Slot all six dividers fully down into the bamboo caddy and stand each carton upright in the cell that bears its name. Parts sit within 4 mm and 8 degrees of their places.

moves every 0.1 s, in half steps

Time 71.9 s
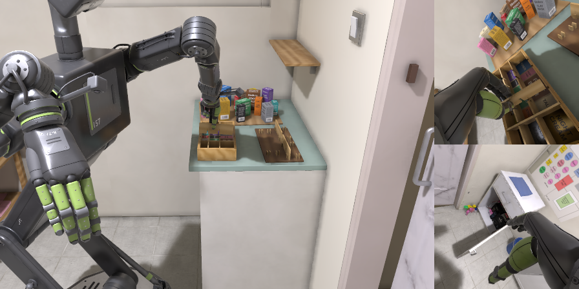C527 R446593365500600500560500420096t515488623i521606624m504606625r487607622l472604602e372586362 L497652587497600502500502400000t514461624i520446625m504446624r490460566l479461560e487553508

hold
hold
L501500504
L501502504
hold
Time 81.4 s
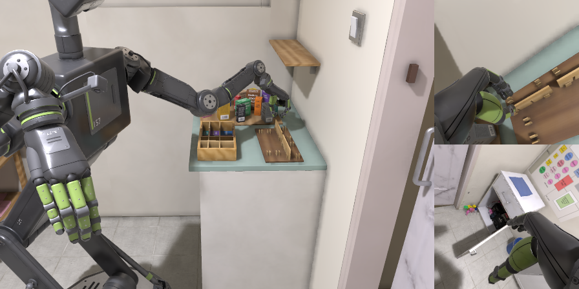C527 R447592366500600500560500420096t515488623i521606624m504606625r487607622l472604602e372586362 L564656616500600502400500494016t515469624i523438625m506438625r490460566l479461560e486624569

L498498499
hold
L498496499501502498500
hold
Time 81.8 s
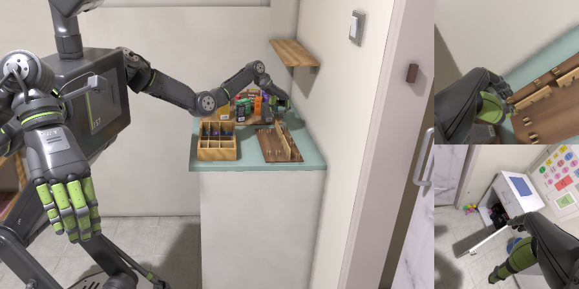C527 R447592366500600500560500420096t515488623i521606624m504606625r487607622l472604602e372586362 L564656616501600502400501495016t515469624i523438625m506438625r490460566l479461560e484625571

hold
L501494503
L504488508501498496500e493500515
L506478513504498495500e484502528
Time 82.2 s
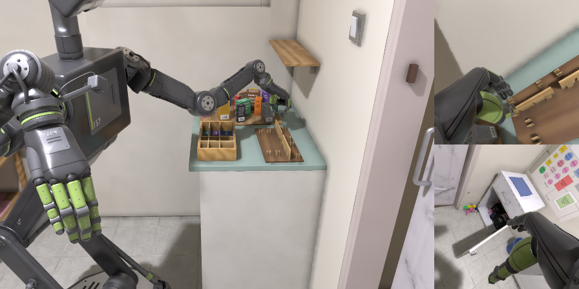C527 R447592366500600500560500420096t515488623i521606624m504606625r487607622l472604602e372586362 L565654617503600502400503494016t515469624i523438625m506438625r490460566l479461560e484625572

L507472517506498494500e479502537
L510470514505498491500e474500546
L510472508504500493500e470496553
L506482500501502496500e466492556
